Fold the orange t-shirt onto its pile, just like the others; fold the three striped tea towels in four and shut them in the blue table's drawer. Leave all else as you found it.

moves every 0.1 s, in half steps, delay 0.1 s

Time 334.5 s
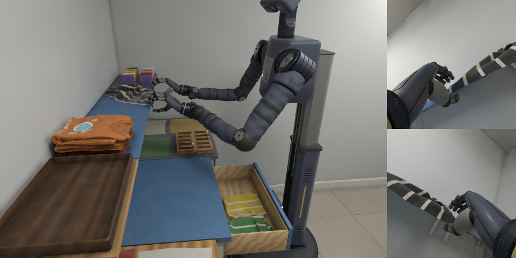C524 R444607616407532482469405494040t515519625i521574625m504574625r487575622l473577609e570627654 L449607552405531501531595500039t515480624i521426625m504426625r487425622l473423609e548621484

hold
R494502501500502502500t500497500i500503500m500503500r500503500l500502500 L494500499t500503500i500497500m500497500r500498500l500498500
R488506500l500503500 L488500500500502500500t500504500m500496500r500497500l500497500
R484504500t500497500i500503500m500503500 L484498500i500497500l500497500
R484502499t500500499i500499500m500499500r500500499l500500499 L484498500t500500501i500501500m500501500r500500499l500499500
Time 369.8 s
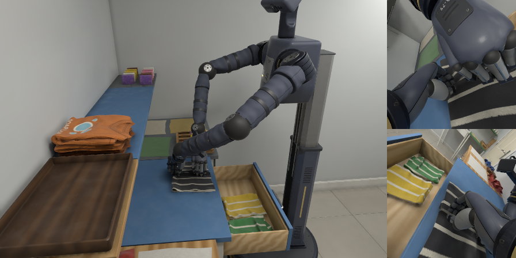C524 R507690532500600498505498400000t516543622i520558624m504558624r487557622l473558609e516579602 L477690530486599502515504401000t516457622i520443624m504444624r487445621l472443609e536600465

Ri500485494r500497500l500499500 Lt503476488i500516494r500502500l500502500
Rt503524488m501493497l500499500 L500508498m500507498
Lm501507497
Ri499484494 Lr500501500l500501500
Lt502475488
R500500502 L504502497i498516493
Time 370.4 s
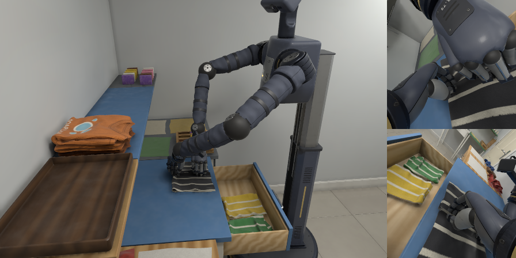C524 R507690532500600498505498400000t516543622i521558624m504558624r487556623l473556609e516579602 L476690530485599502515504401000t517457622i522443625m504445624r487447622l472445609e536600465

R501486504 L503488495i498517493r500501500
R499466504l500499500 L499470496t502475487m500507497l500501500
R498448502t503524488r500498499e489452510 L500450498t502480491i499515495m500506498
R500440502502500500500e490448512 L504438499498500498500t501488495i499511497m500504499
R504438501 L504436501t500491497i499509497m500503499r500501500
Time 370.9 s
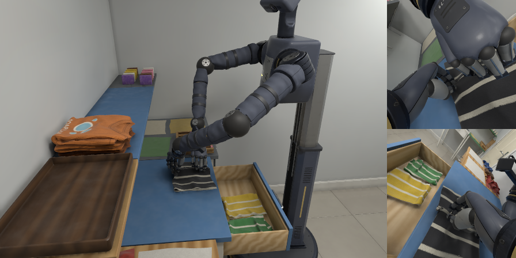C524 R507682533500600499505499400000t516543622i521558625m504558624r487555622l473556609e514572603 L476682529486599501515503401000t516457623i521443626m504445625r487449622l472447609e536595462

R504438499m500493497 L504438501t500489496i499509497l500501500
R504438499 L504440501m500504499r500501500e496456476
R508436501 L508438501i500509497e498452476
R514432502i499483493 L514432502e500450476
R520432501 L521430503i500510497r500501500
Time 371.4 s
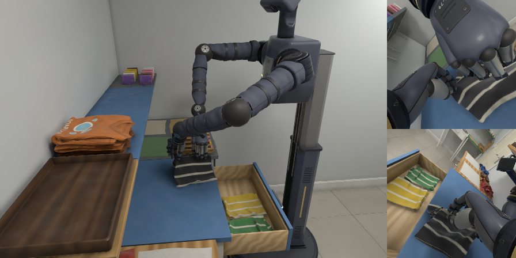C524 R508666533500600499505499400000t516543622i521558625m504558624r487555622l473555609e512556606 L478666530486599501515503401000t516458623i521444626m504445625r487450622l472448609e534582455

R527436502 L525436502l501501500
R531446503 L529446504
R533466503 L533466505502500500500
R539484504502498500500 L539482504t500487495
R545492505 L545492505502500500500e512482484
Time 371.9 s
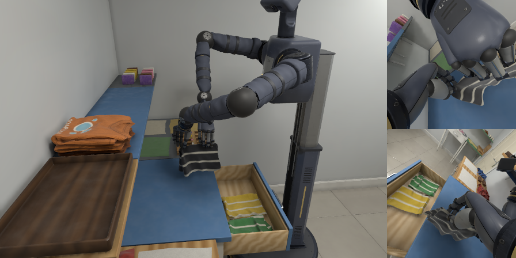C524 R517650533500600499505499400000t516543622i522558625m504558624r487555622l473555609e514541607 L486651531486599501515503401000t516458623i522444626m504445625r487451622l473449609e537571448

R554496506502500500500 L554496508504502499500
R562498509504500499500e499502504 L562498511
R567498512504500501500 L567498512502500502500
R569500514504500501500 L569500512504500501500m500504498
R569500512e494526513 L569500512
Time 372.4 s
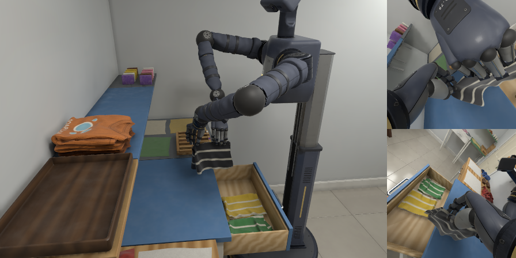C524 R533649536499600503505503400000t516543622i522558625m504558624r487555622l473555609e514540608 L503649533485599504515506401000t516458623i522444626m504445625r487451622l473449609e541568443

R566500510504500499500e493540517 L564500510504500499500
R562502511504500499500e493546517 L560504511504500499500
R558508511504500499500e493554517 L559508513504502499500
R557516513506500499500e495568517 L557516513504502499500
R555522516506500501500e499582518 L555522514506500499500
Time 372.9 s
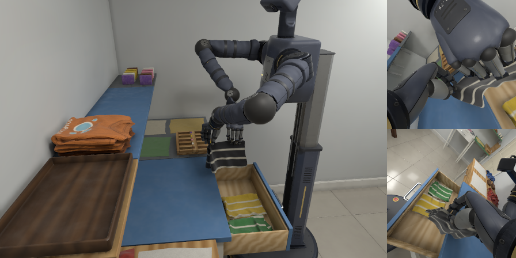C524 R551650539500600506505506400000t516543622i522558625m504558624r487555622l473555609e512551613 L520650536486599508514510401000t516458623i522444626m504446625r487451622l473449609e548573438

R553526514504500501500e503588520 L553528514506500501500
R547528513504500501500e507582517 L547528513504502501500
R540528512e512574512 L540528512504502499500
R532522509502500500500e513564516 L532524511
R521516507502500500500e512548512 L522516509502500502500
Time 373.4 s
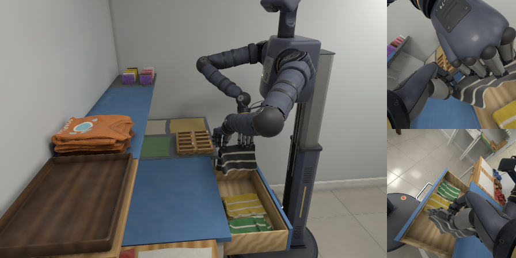C524 R564658542499599510505510401000t516543622i522558625m504558624r487555622l473555609e513574617 L533658539486598512513514402000t516458623i522444626m504446625r487451622l473449609e555583437

R511508504e507524505 L510506502
Re502506502
L500500500
hold
hold
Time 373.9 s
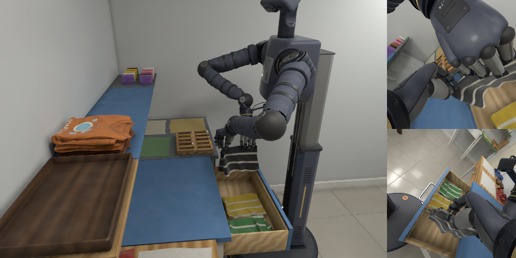C524 R566659543499599511505511401000t516543622i522558625m504558624r487555622l473555609e515580619 L535659540485598513513515402000t516458623i522444626m504446625r487451622l473449609e557586437

hold
hold
R500500500
hold
hold
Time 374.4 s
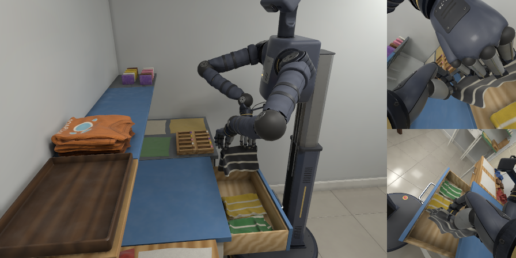C524 R566659543499599511505511401000t516543622i522558625m504558624r487555622l473555609e515580619 L535659540485598513513515402000t516458623i522444626m504446625r487451622l473449609e557586437

hold
hold
hold
hold
hold
hold
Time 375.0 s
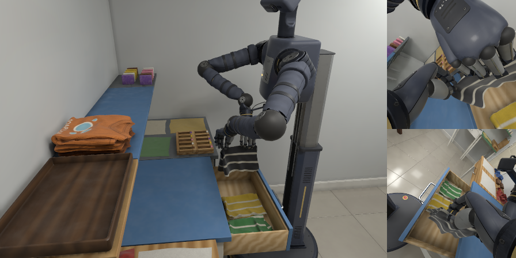C524 R566659543499599511505511401000t516543622i522558625m504558624r487555622l473555609e515580619 L535659540485598513513515402000t516458623i522444626m504446625r487451622l473449609e557586437

hold
hold
R494502501502500500500e501502504 L494502501500506502500
R486506502504500501500e501504508 L486506504501512504500
R483510505504500501500e502506510 L483510507501518508500
R485514508504500499500e504510512 L485514508502522510500
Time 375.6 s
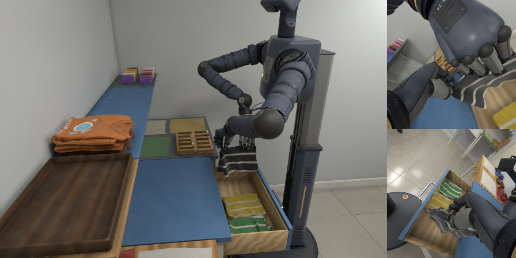C524 R564660543499599513505513401000t516543622i522558625m504558624r487555622l473555609e515581620 L534660540484598514509515402000t516458623i522444626m504446625r487451622l473449609e554585438

R492520511506500499500e509522517 L490520512502522510500
R496524515506500501500e514534522 L496524515502522510500
R499530518506500501500e518542526 L499530518502520510500
R497534521506500501500e520544527 L497536521502520510500
R497536521506500501500e523542529 L499536520502520510500
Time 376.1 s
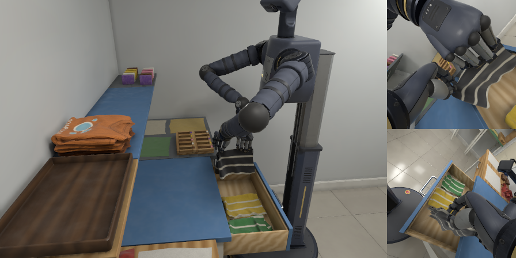C524 R562666547499598518505518402000t516543622i522558625m504558624r487555622l473555609e518588625 L531666544478596519487517402000t516458623i522444626m504446625r487451622l473449609e545583444

R499536520506500501500e522538525 L499534520502516510500
R499534520508500501500e514526514 L499534520505510507500
R501530520508500501500 L503532520507506505500
R503528520508500501500 L503528518507504505500
R503526518508500501500 L503524518507502505500
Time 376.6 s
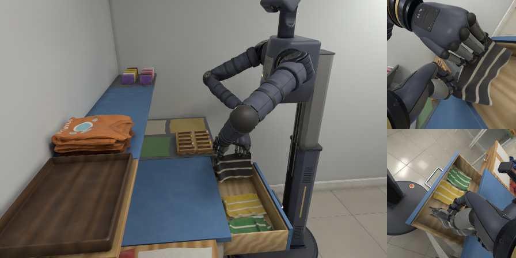C524 R561675553498597525505525403000t516543622i522558625m504558624r487555622l473555609e523596631 L531676550474593526473519406000t516458623i522444626m504446625r487451622l473449609e539588452

R502520514506500501500 L500520514507500503500
R502514510504500501500 L502514510505500503500
R501506506 L501508506
hold
hold
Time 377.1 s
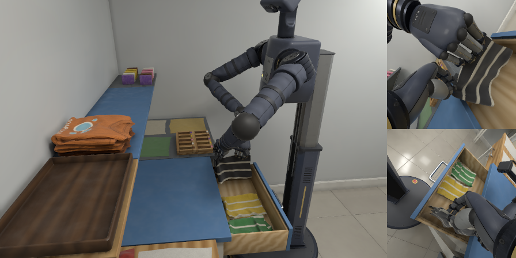C524 R562680557497596530505530405000t516543622i522558625m504558624r487555622l473555609e524598631 L531681554472591530471522407000t516458623i522444626m504446625r487451622l473449609e542594454

hold
hold
hold
R502500500
hold
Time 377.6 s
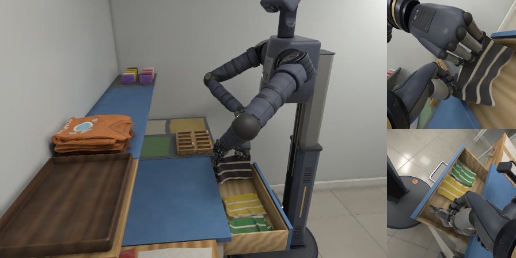C524 R562680557497596530505530405000t516543622i522558625m504558624r487555622l473555609e524598631 L531681554472591531471522407000t516458623i522444626m504446625r487451622l473449609e542595454

hold
hold
hold
hold
hold
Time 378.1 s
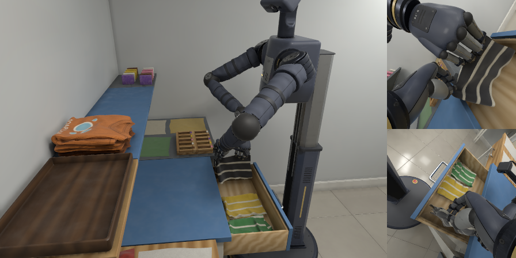C524 R562680557497596530505530405000t516543622i522558625m504558624r487555622l473555609e524598631 L531681554472591530471522407000t516458623i522444626m504446625r487451622l473449609e542595454

hold
hold
hold
hold
hold
R500506512502500500500 L500506512502502500500
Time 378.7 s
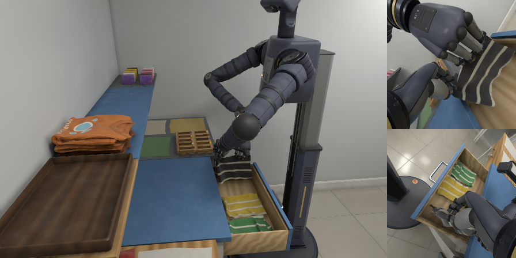C524 R562680557497596530505530405000t516543622i522558625m504558624r487555622l473555609e524598631 L531681554472591530471522407000t516458623i522444626m504446625r487451622l473449609e542595453

R500514524504500501500 L500512524504502501500
R501522532506500501500 L499520531506502501500
R501528532506500501500 L501526532506502501500
R504534526506500501500 L502534526506500501500
R507538517 L504540516506500501500
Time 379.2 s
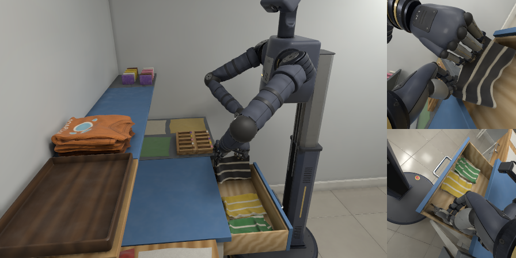C524 R562684562497594533505533406000t516543622i522558625m504558624r487555622l473555609e525599634 L531684559472590534470525408000t516458623i522444626m504446625r487451622l473449609e541599459

R505538507504500499500 L505538505
R504536497504500499500 L503534495504500501500
R505528477e520532483 L505528479504498499500
R506520461502500502500e520536473 L504522461
R507516454e519534465 L505518453502496500500
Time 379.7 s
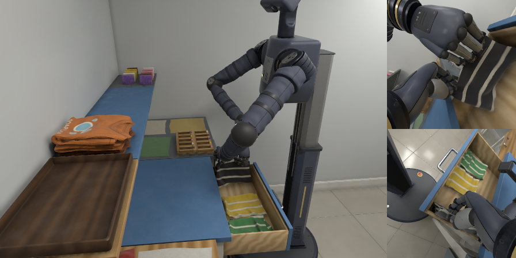C524 R563695563497593537505537407000t516543622i522558625m504558624r487555622l473555609e529605632 L533694561471588538470530409000t516458623i522444626m504446625r487451622l473449609e543605462

R506516450e526536470 L504518451504496497500
R507518454e531540477 L505520455503494495500
R506520459e533540481 L504520459501494496500
R504522461498500500500e535538480 L506522461499494496500
R504522461e535534480 L504522461499494496500
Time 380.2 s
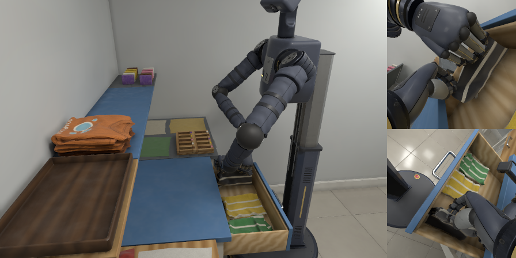C524 R564699552497593538504538408000t516543622i522558625m504558624r487555622l473555609e536616624 L534699549472588539475533409000t516458623i522444626m504446625r487451622l473449609e547605457

R506524463498500500500 L504524461501492496500
R505526465 L504526463501492496500
R505528465498500500500 L503528467499492496500
R503530467496500501500 L501532469499492496500
R503532469 L501532469501492496500
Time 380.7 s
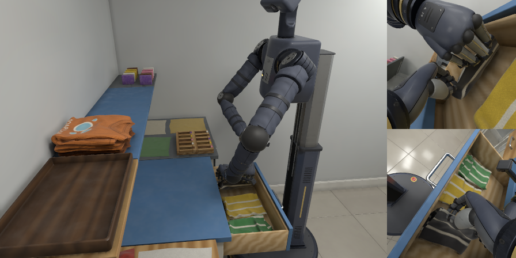C524 R566707540497593537505537407000t516543622i522558625m504558624r487555622l473555609e543622616 L535707537473589537483534407000t516458623i522444626m504446625r487451622l473449609e551606454

R504532471 L504532471501492494500
R504530473498500500500 L502532473501490494500
R502526475e525514478 L502528475501490494500
R501522482e526516486 L501522480501492496500
R502516486e522512488 L502516486501496496500
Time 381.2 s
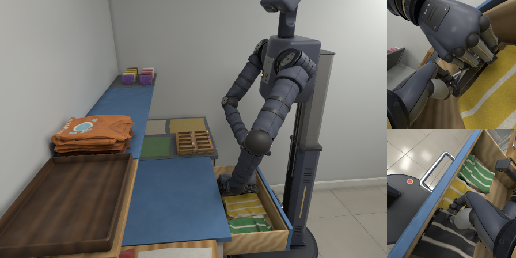C524 R566716532497594535505535407000t516543622i522558625m504558624r487555622l473555609e549626607 L535716529475590536493536407000t516458623i522444626m504446625r487451622l473449609e554610456

R503508493e514506496 L501508494
L500502498500498500500
R500500500
hold
Lt500488495
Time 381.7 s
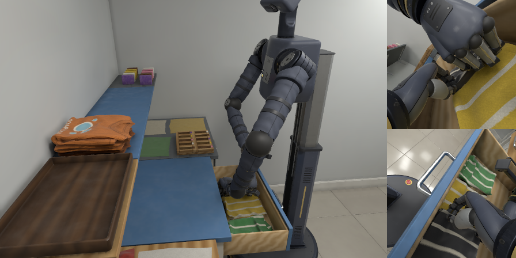C524 R566718530497594535504535406000t516543622i522558625m504558624r487555622l473555609e552628606 L536718527476590536496537407000t516458623i522444626m504446625r487451622l473449609e555611457

R502500500500500498500t501516493i498489496m500496499r500501500l499503500 L500502500t500494497i499505497m501500499r500496500l499496500
R502502500t500499499i499500499m500503500r500507500l500507500e509506505 Lt499505500i499497499m500494500r500493500l499490500
Rt499487502i500507500m500507501r501507499l499511500e511508506 L500502500t499513501i499491500m500490500r500488500l500488500
R500500498498500500500t499485502i500508500m500507501r501508499l500509500 L500500498t499514501i500490500m500491500r501492500
R500496488t499487502i500507501r500506500e512506498 L502494488498500500500i500493500r500491500l501493500
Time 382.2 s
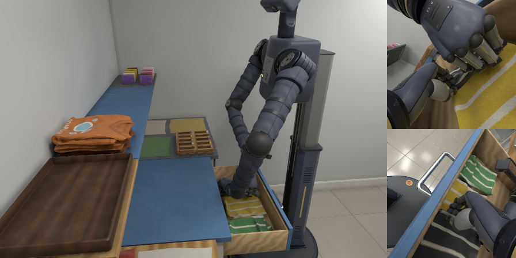C524 R567718530497594535505535406011t516536623i521561625m504563625r487561621l472564609e553629606 L536718527476590536496537407013t515466624i521439625m504438625r487441621l472438609e555612457

R502490475496500501500t500495501i500502501e521510493 L504488475496500499500t500503500i500498500l500495500
R507480465492500499500e525512494 L505482465493498497500
R508472460488500498500e526512500 L508474460490494498500
R509464468484500499500e522514513 L509464468486490498500
R509458480482500499500e510510525 L509458480485488496500
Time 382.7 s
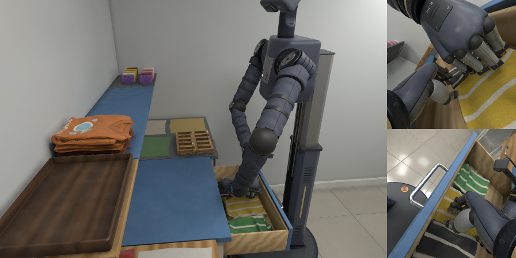C524 R568714523498596529505529404023t515528625i521565626m504565625r487566622l472568609e559631605 L537714520476592531499531405022t515472624i521435625m504435625r487434621l472432609e556606450

R507458491484500499500 L506456489487488496500
R505458495486500498500 L505458495487488496500
R504464499488500500500 L506464499490490498500
R504472499492500499500 L506472501494494499500
R502486500496500499500 L504484499
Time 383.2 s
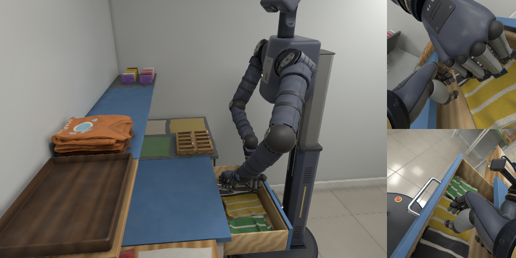C524 R569703519499599514505514401022t515528625i521565626m504565625r487566622l472568609e559632613 L539703516476596516510519402022t515472624i521435625m504435625r487434621l472432609e566599438

R500496500
L498500500500500500500
hold
R500498502t500497500i500503500m500503500r500503500l500504500 L500498502500498500500t500497500i500504500m500504500r500504500l500505500
R500482512498502500500i500504500m500504500r500504500 L503484495500492498500t500496500i500505500r500505500
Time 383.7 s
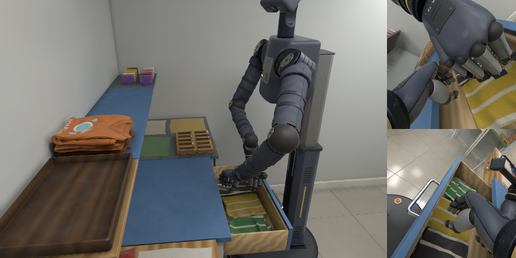C524 R570701519499599512505512401023t515528625i521565626m504565625r487566622l472568609e559632614 L539701516476596515511518402022t515471624i521435625m504435625r487435621l472432609e568598437

R498466525494504501500t500497500 L508466489498488498500t500496500i500505500m500504500r500505500l500506500
R497456535492504499500 L514456486498484498500t500497500i500504500m500504500r500504500
R496452539490504500500 L516454483498480498500t500497500r500502500
R497452543490506500500 L519456481498478498500i500502500m500501500
R495456547490508500500 L521460479495476497500t500491497i500506498m500502499e592494490
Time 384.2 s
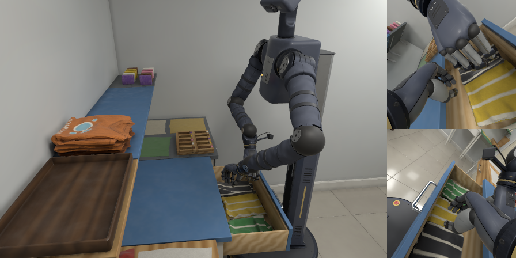C524 R569690527500600505502505400029t515525625i521569626m504569625r487570622l472571609e558631625 L542691512477597509526515405010t516466624i521442626m504441625r487441621l472439609e585597432

R494466539492506499500 L517470479496480499500t500499500i500501500m500501500e562490494
R497482521 L506484489498490500500t500495499i500503499m500502500e519488495
Lt499503502i500497501m500500501e489488494
Le477490495
Lm500499500e477490495
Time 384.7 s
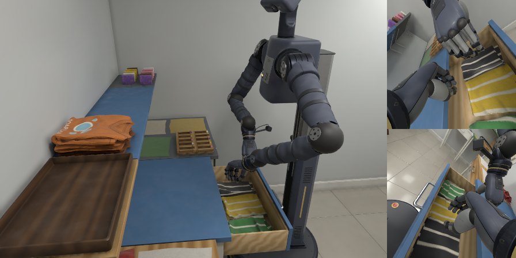C524 R568684533500600500498500400030t515525625i521569626m504569625r487570622l472571609e559630637 L545686509477597505537513408004t515462624i521444625m504442625r487441621l472439609e597594429

Le477490495
Le479490495
Le479490497
R500500500 Le479490497
Rt500499500l500501500 Le479492497
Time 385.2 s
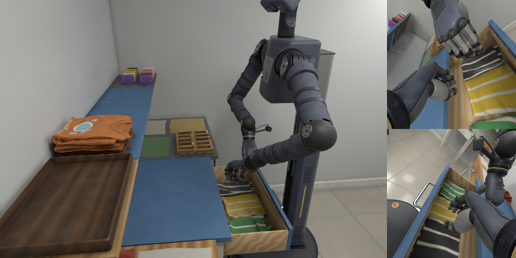C524 R568684533500600500498500400030t515525625i521569626m504569625r487570622l472571609e559629636 L545686509477597505536513408007t515464625i521442625m504442625r487441621l472439609e591592428

R498492514498502500500t500491500i500509500m500509500r500509500l500509500 L511494494502490500500e509492495
R491480536498508502500t500490500i500510500m500510500r500510500l500509500 L526486484504478501500e550490494
R489474548498510502500l500508500 L539482476505472503500e570484493
R486472555496510503500 L548480472503468506500e568478494
R479474560496512503500 L554480471503464506500e558472493
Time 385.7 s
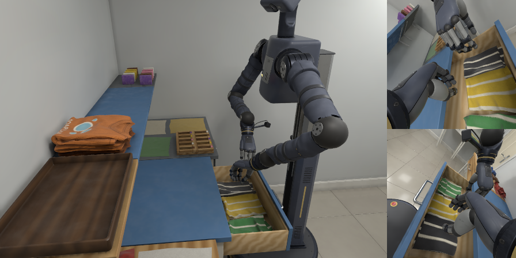C524 R567681539499600499494499400048t515516625i521578626m504578625r487579622l473581609e561628644 L550683505476597504549516414007t515464625i521442625m504442625r487441621l472439609e598589427

R475476561498514502500 L558482473505464505500e546472495
R473478561498512502500 L561486476505466505500
R473478563498512502500 L564490482505466505500
R473478563498512502500t500494500i500506500m500506500r500506500l500505500 L567494490507466505500
R477480562498514502500t500490500i500510500m500510500r500510500l500509499 L569500499511468506500
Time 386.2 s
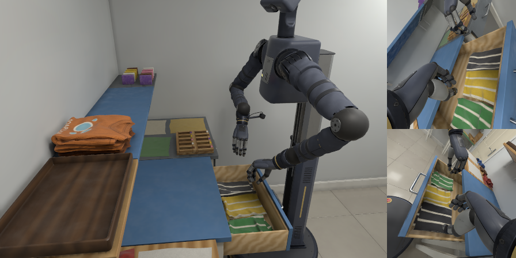C524 R559673558496600497481496402050t515514625i521579626m504579625r487580622l472582609e565620662 L568678498470595499575523438007t515464625i521442625m504442625r487441621l472439609e610582426

R478480564498514502500l500508499 L574506505513470508500
R476480566498514502500 L578510508516474510500
R476480566500514502500 L583516511518476511500
R476480566500516502500 L581522514518476511500
R479482562498516502500t500494500i500505500m500505500r500505500l500504498 L575526515518476511500
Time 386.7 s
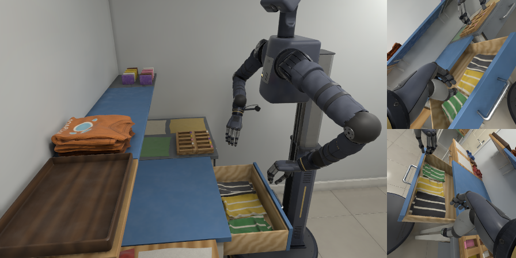C524 R553667576494600496467494406069t515505625i521589626m504589625r487590622l472592608e572607678 L589681499461592504586537464007t515464625i521442625m504442625r487441621l472439609e623587431

R482484553498514502500e520450537 L567528516518476511500
R485486547500514502500m500504500 L556534520514478512500
R486488539502514502500 L544546525508482513500
R489490534504512499500 L535558531504484514500
R492490528504510499500 L527570532500484514500
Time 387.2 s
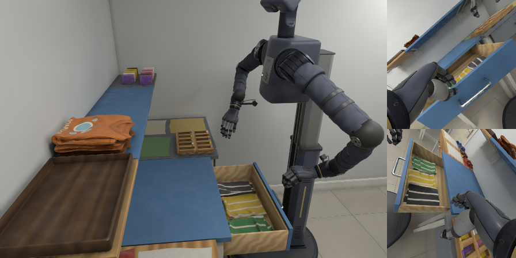C524 R548663590491600497455493411080t515499625i521594626m504594625r487594622l473592608e578594688 L604691505449586507585552488007t515464625i521442625m504442625r487441621l472439609e638600446

R493492523502510502500 L518576527500486512500
R496496515502510502500 L508574515501492508500
R499498508500508500500 L503572504500496502500
R499496504 L498568498
R499498504500502500500 L493558497
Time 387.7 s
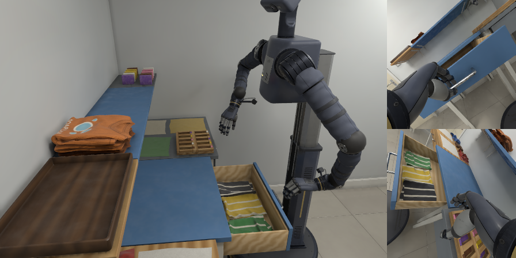C524 R547662595491600499447494415080t515499625i521594626m504594625r487595622l473592608e581590691 L607711510441581504581559496007t515464625i521442625m504442625r487441621l472439609e641618468

R500500502500504500500 L494546499
L496532501
L498516498
hold
hold
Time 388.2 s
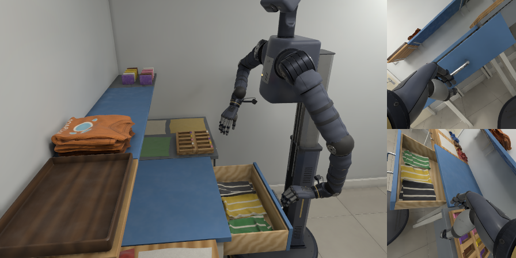C524 R547662595491600499446494416080t515499625i521594626m504594625r487595622l473592608e582590691 L606720510441581503581559496007t515464625i521442625m504442625r487441621l472439609e637625478

hold
L496500501
L490500500
L488500498
L488500498500498502500
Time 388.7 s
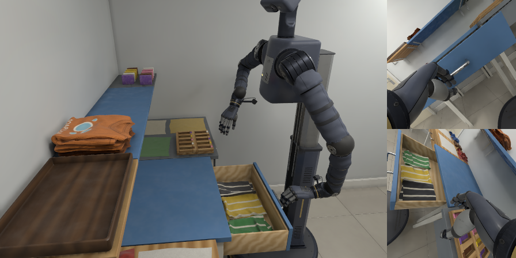C524 R547662595491600499446494416080t515499625i521594626m504594625r487595622l473592608e582590691 L605720510442581503581558496007t515464625i521442625m504443625r487441621l472439609e637625477

L486500498
L484500499
L479500497m499496502
L477500495
L473502496500498500500m499495502
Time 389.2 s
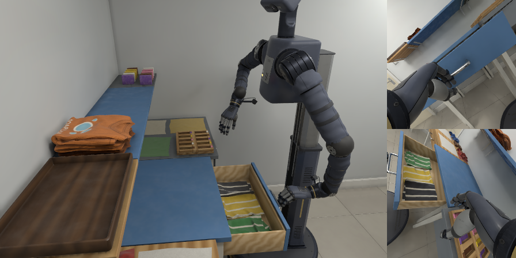C524 R547662595491600499446494416080t515499625i521594626m504594625r487595622l473592608e582590691 L601720509441581503581559497006t515464625i521442625m504444624r487441621l472439609e636625476

L471502496m500495502
L465500495500498502500m500495502
L463500496500498502500
L461500496500498500500m500495502
L463500496500498500500m500495502
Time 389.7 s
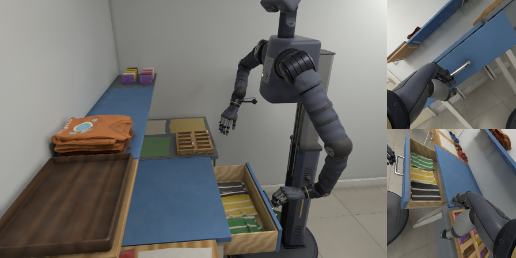C524 R547662595491600499446494416080t515499625i521594626m504594625r487595622l473592608e582590691 L593720509441580502580560498007t515464625i521442625m504443625r487441621l472439609e634625474

L463500496
L463500496500498502500m500495501
L461500496498496502500
L461500496
L463498496500498500500
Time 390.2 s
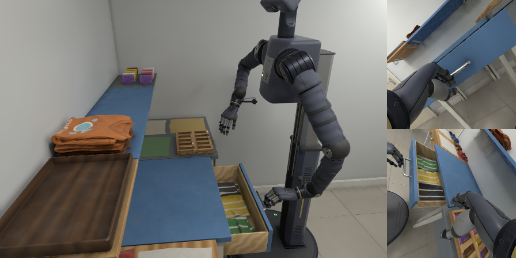C524 R547662595491600499446494416080t515499625i521594626m504594625r487595622l473592608e582590691 L584720508440580500580560499007t515464625i521442625m504442625r487441621l472439609e631626472

L463498496
L461500496500498502500m499495502
L461500496
L463500496500498502500
L463500494m499495501
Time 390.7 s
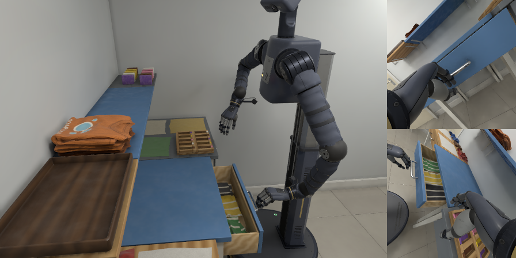C524 R547662595491600499446494416080t515499625i521594626m504594625r487595622l473592608e582590691 L576720507439580499580561501008t515464625i521442625m504441626r487441621l472439609e627627471

L461500496500498500500
L461500496500496500500
L463500496m500496501
L463498496500498502500
L463498494m500497501
